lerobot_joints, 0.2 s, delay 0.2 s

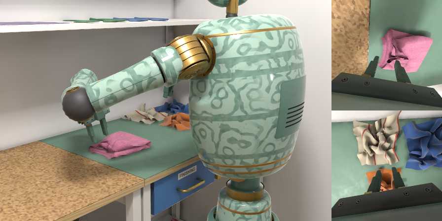R joints 84 46 -78 77 104 -93 46, 611 -320 923, 21 4 -98, 21 -98 1, 30. L joints 61 51 -61 104 109 -99 73, 473 223 877, 0 -27 -96, -5 -96 27, 44. Torso joints 309. Base. Camera -598 1112 1312, 63 -74 -24, -76 -65 0
{"right_j1.pos": 84.2, "right_j2.pos": 46.0, "right_j3.pos": -78.2, "right_j4.pos": 76.8, "right_j5.pos": 103.7, "right_j6.pos": -92.8, "right_j7.pos": 45.9, "right_grip.pos": 27, "left_j1.pos": 61.3, "left_j2.pos": 50.9, "left_j3.pos": -61.0, "left_j4.pos": 103.6, "left_j5.pos": 109.4, "left_j6.pos": -99.2, "left_j7.pos": 73.3, "left_grip.pos": 40, "t1.pos": 308.6, "forward.pos": 0.0, "left.pos": 0.0, "turn_left.pos": 0.0}

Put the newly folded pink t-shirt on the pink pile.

{"right_j1.pos": 84.2, "right_j2.pos": 46.1, "right_j3.pos": -78.2, "right_j4.pos": 76.8, "right_j5.pos": 103.7, "right_j6.pos": -92.8, "right_j7.pos": 45.9, "right_grip.pos": 27, "left_j1.pos": 67.8, "left_j2.pos": 49.8, "left_j3.pos": -64.4, "left_j4.pos": 106.0, "left_j5.pos": 112.8, "left_j6.pos": -106.7, "left_j7.pos": 81.7, "left_grip.pos": 44, "t1.pos": 308.6, "forward.pos": 0.0, "left.pos": 0.0, "turn_left.pos": 0.0}
